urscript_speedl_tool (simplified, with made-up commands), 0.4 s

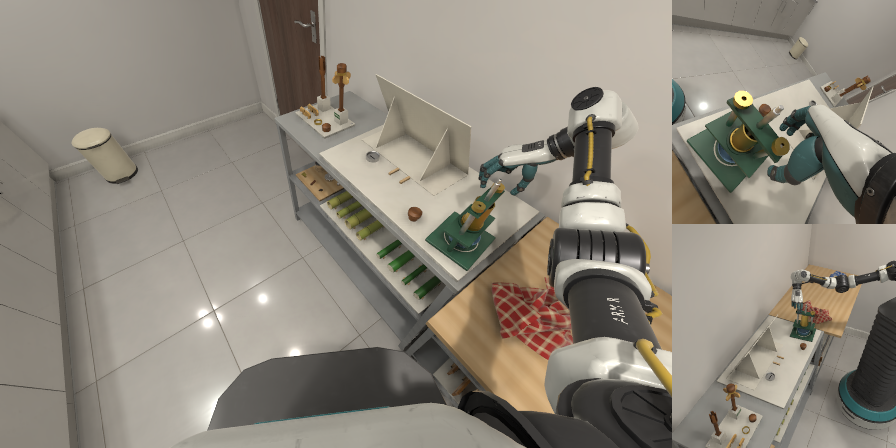R 431 486 495, 0 100 0, -89 0 46, 59, tips 15 10 125, 23 84 126, 6 84 125, -10 40 66, -22 39 60. Base. Camera 705, 0 80 61, 100 0 0

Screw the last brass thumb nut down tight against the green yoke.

speedl(in_tool([0.000, 0.000, 0.000, 0.00, 0.00, 0.00]), a=5)
rq_move(189)
set_thumb([0.000, 0.045, 0.000])
set_index([0.000, -0.054, 0.000])
set_middle([0.000, -0.050, 0.000])
set_ring([0.000, 0.000, 0.000])
set_little([0.000, 0.000, 0.000])
set_base([0.000, 0.000, 0.000])
